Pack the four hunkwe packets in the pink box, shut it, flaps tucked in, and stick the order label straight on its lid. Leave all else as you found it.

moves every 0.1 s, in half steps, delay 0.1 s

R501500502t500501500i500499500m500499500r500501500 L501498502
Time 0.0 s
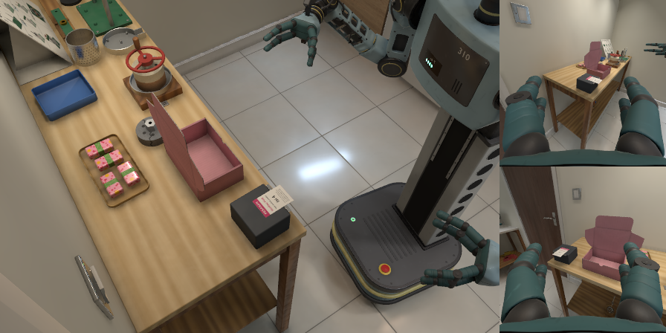C553 R522703497451507413413500550112t519434631i519566631m481566631r481434631e610745534 L588710352408507539538494592112t519566631i519434631m481434631r481566631e662742394

R493498500501504497500t500512500i500488500m500488500r500512500
R481498496503510493500
R461496492504520488500t500510499i500490499m500490499r500510499
R446496491508528483500t500506501i500489502m500489502r500511502
R437496489510534479500t500502500i500498500m500498500r500502500
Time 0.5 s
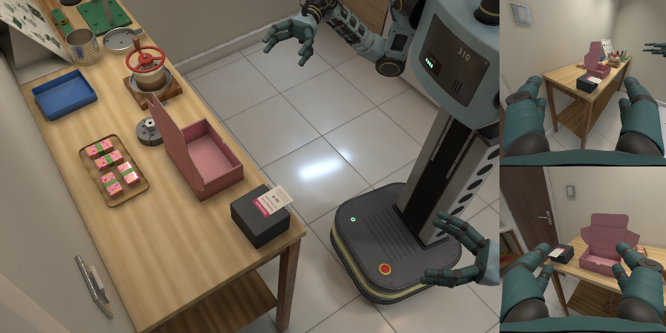C553 R518703496445511417417503555090t519447631i519553631m481553631r481447631e608745535 L588710352408507538538494592112t519566631i519434631m481434631r481566631e662742393

R434496491511538476500t500509501i500488501m500488501r500512501e441498506
R436498494509540474500t500499499i500502499m500502499r500498499e437498499
R440498497509542474500
R445498501511542476500
R449498503512542475500
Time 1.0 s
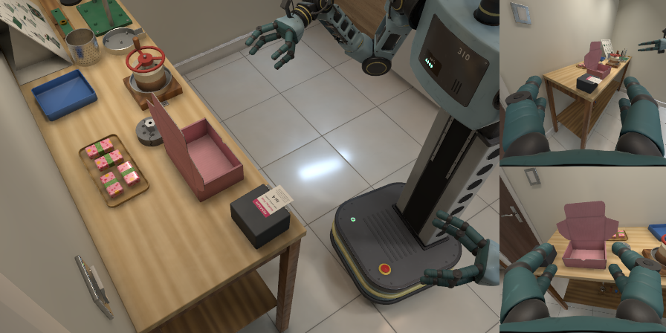C553 R504704494429528435435511575085t519449631i519550632m481550632r481450632e596744536 L587710352408507538538494592112t519566631i519434631m481434631r481566631e662742393

R454496507512542475500
R460496508509542474500
R465496509509542474500
R471496507511540476500e425470507
R477496508511540476500e422460520
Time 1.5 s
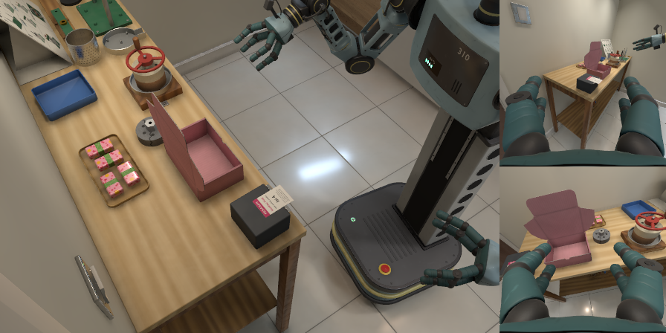C553 R494704496421546460462514592088t519448631i519552631m481552631r481448631e581741535 L587710352408507538538494592112t519566631i519434631m481434631r481566631e662742393

R481494511512540475500e421452526
R486492512511540476500e420442532
R493492512509540474500e420434534
R498492511509540474500e422430530
R502490511511540473500e425428517
